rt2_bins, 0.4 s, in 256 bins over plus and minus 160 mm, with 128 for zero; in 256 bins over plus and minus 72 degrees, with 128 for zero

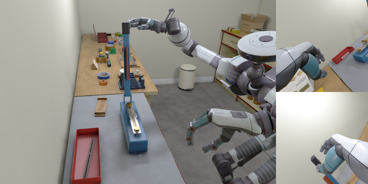R 735 -329 477, 75 65 -5, 66 -75 3, 53, tips 21 21 153, 34 95 155, 9 95 154. L 666 423 269, 48 -16 -86, -82 27 -51, 37, tips 22 -29 154, 34 -87 155, 9 -86 155. Base. Camera 967 920 708, -18 -88 -45, -98 19 3

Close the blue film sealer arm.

0 137 130 131 134 127 127 140 128 128 128 128 128 128 128 128 128 128 128 128 128 128 128 176 128 128 128 128 128 128 128 128 128 128 128 128
